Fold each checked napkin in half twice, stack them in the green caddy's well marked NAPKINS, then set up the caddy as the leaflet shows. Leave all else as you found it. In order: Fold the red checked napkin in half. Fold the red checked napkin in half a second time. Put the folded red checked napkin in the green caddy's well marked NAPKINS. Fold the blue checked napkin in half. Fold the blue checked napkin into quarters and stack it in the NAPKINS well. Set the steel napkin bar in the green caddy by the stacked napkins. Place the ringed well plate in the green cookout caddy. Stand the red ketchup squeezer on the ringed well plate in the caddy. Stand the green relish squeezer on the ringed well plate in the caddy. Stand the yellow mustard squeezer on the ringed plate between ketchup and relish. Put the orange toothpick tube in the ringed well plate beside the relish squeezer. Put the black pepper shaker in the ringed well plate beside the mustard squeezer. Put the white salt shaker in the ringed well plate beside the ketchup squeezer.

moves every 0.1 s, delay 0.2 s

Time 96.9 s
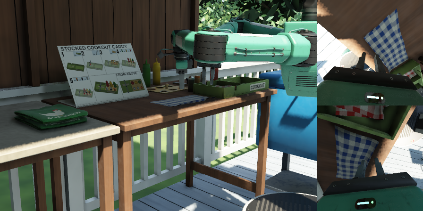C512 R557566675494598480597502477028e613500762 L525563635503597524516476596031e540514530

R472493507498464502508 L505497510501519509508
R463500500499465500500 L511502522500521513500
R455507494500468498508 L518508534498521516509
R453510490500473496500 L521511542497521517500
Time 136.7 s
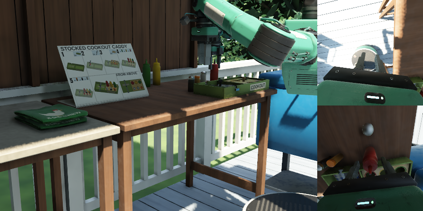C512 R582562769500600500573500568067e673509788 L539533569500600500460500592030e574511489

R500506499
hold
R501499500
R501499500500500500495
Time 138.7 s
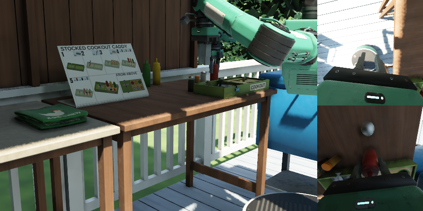C512 R582565769500600500573500568047e673510788 L539533569500600500460500592030e575512489

R505453492
R514452480
R523458468
R530472458
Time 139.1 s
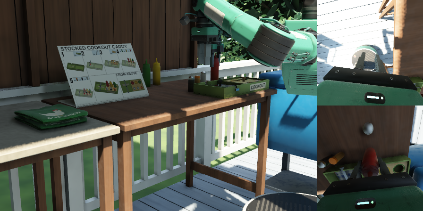C512 R583550767500600500573500569047e674505787 L539533569500600500460500592030e574512489

R531487455500500500500
R527506462
R519519473e508503501
R510524486
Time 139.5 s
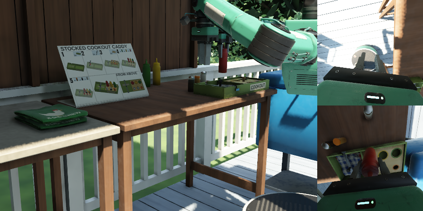C512 R595541750499600501573500569047e679504787 L539532569500600500460500592030e574512489

R504519495
R502511499
hold
hold
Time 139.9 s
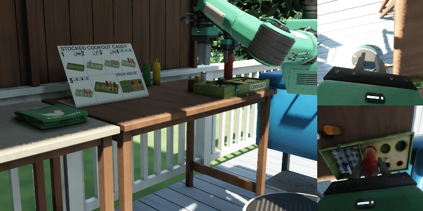C512 R598550745500600500573500569047e680506787 L539533569500600500460500592030e575511489

hold
R501500499
R502503498
R502505498
R502506499
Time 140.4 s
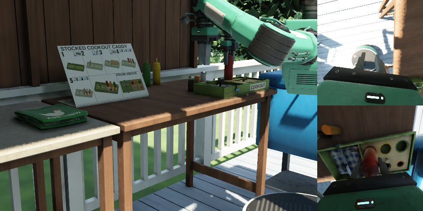C512 R599551745500600500573500568047e680506787 L539533569500600500460500592030e575511489

R501507500
R501508500
R501505500
hold
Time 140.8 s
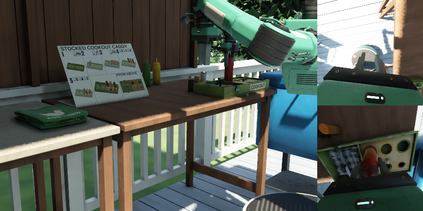C512 R599554745500600500573500568047e681507788 L539533569500600500460500592030e575511489

hold
R501503499
R501509500
R501514500
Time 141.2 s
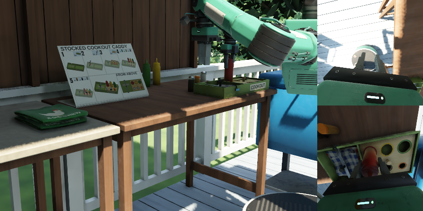C512 R599556745500600500573500568047e681507788 L539533569500600500460500592030e575511489

R501516500
R501513500
R501510500
hold
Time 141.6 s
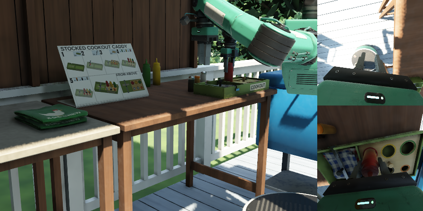C512 R599562745500600500573500568047e681509788 L539533569500600500460500592030e575511489

hold
hold
R501499500
hold
hold
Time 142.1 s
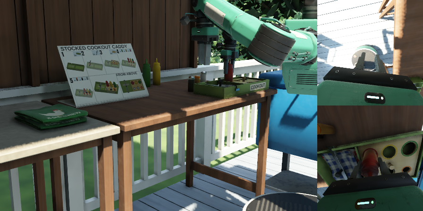C512 R599563745500600500573500568047e681510788 L539533569500600500460500592030e575511489

hold
R501499500500500500516
hold
hold
hold
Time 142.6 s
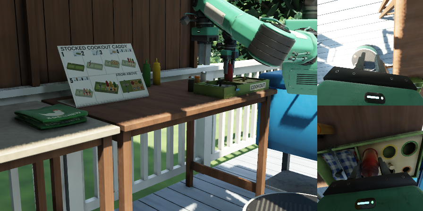C512 R599563745500600500573500568064e681510788 L539533569500600500460500592030e575511489

hold
R501494499
R501487499
R501471499
R501455500
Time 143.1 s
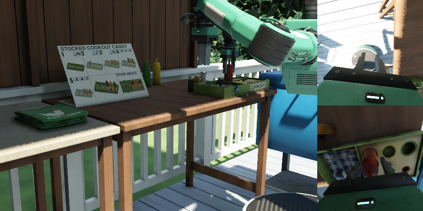C512 R599561745500600500573500568063e681509788 L539533569500600500460500592030e575511489

R501445500
R501444499e493481498
R501455499
R502470499
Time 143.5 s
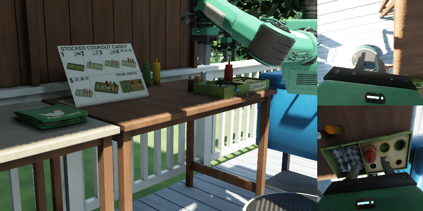C512 R599540745500600500573500569063e679504787 L539533569500600500460500592030e575511489

R501486500
hold
R501499500
hold
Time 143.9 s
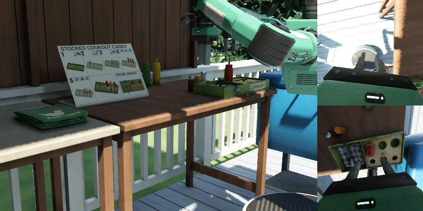C512 R599532745500600500573500569063e678501787 L539533569500600500460500592030e575511489

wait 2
R501498500 L501498500
R501492500e499493500 L501492500e500493500
R501484500e499485500 L501483500e499485501
R501476500e499479500 L501476499e498480501
R501476500e498479500 L501476499e498479501
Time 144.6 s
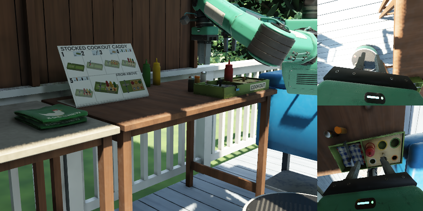C512 R599530745500600500573500569063e678498787 L539530569500600500460500592030e574508489

R501478499e498479500 L501477500e499479501
R501480499e499481500 L501480500e499480501
R501483500e499483500 L501483500e499483500
R501490500e500486501 L501490500e501486499
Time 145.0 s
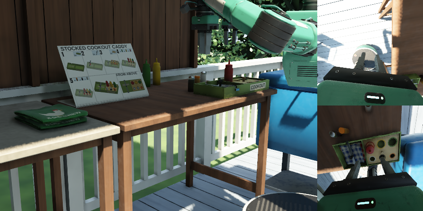C512 R599521745500600500573500569063e678489787 L539521569500600500460500592030e574500490

hold
hold
hold
hold
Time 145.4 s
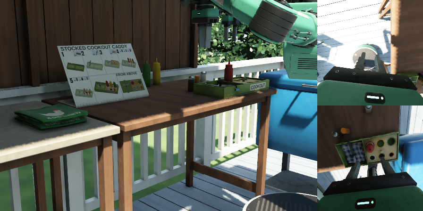C512 R599517745500600500573500569063e678486787 L539518569500600500460500592030e575496489

hold
B501501496
B504504486
B507507474
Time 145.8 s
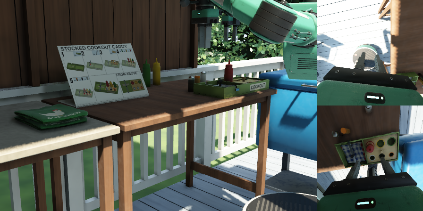C512 R599517745500600500573500568063e679486787 L539517569500600500460500592030e574496490

B510510463
B513512453
B516515443
B518517434
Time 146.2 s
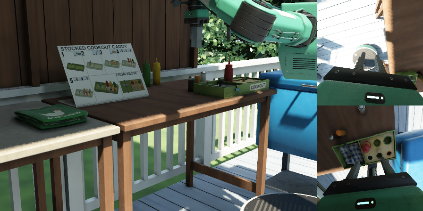C512 R607517749500600500579500561063e690486783 L529518581500600500470500595030e556496498

B519518428
L501499499 B521519424
B522520421
B523520418
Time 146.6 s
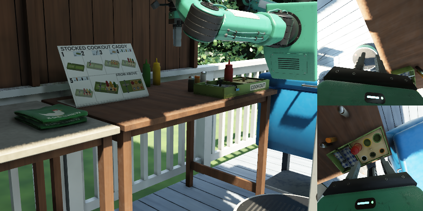C512 R623517756500600500590500543063e711486772 L513518607500600500490500599030e523496520

B523520418
B522520421
B520519425
B519517430
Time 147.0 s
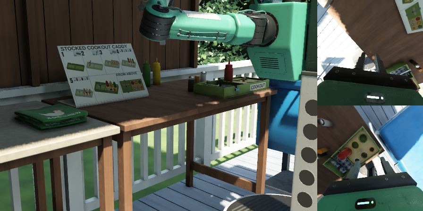C512 R643517760500600500598500521063e733486755 L501518640500600500513500599030e491496554

B517516438
B515514447
B512511456
B509508467
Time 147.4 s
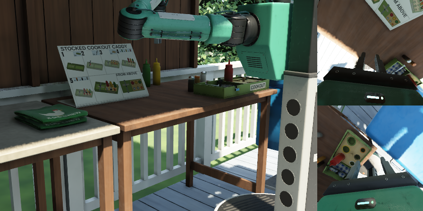C512 R659517759500600500600500503063e747486738 L498517668500600500531500595030e471496585

B505506478
B502503490
hold
hold
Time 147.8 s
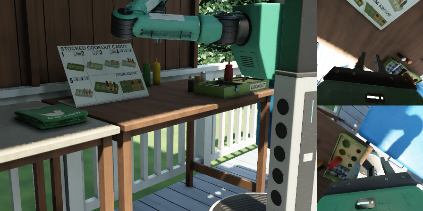C512 R666517758500600500600500496063e751486731 L498517678500600500538500593030e466496597

hold
hold
hold
hold
